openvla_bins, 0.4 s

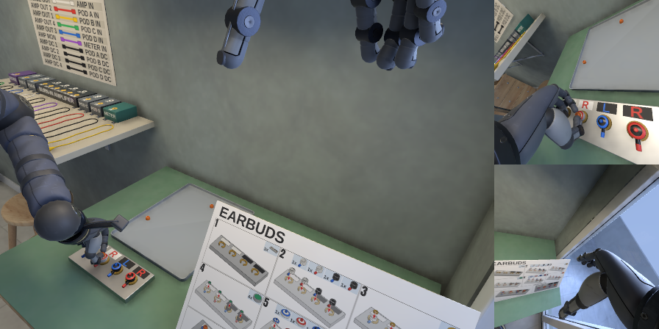R 45 -81 223, -6 87 49, 93 -13 34, 96, tips 15 -12 123, 21 106 124, 4 106 125, -13 107 122, -28 104 102. L -349 219 764, -5 87 49, 11 49 -86, 1, tips 17 -35 106, 19 -57 108, 7 -45 63, -10 -42 57, -22 -42 52. Base. Camera 618, 6 -87 -49

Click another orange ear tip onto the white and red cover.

128 128 128 128 128 128 255 128 128 128 128 128 128 128 128 128 128 128 128 128 128 128 128 128 128 128 128 128 0 128 128 128 128 128 128 128 128 128 128 128 128 128 128 128 128 128 128
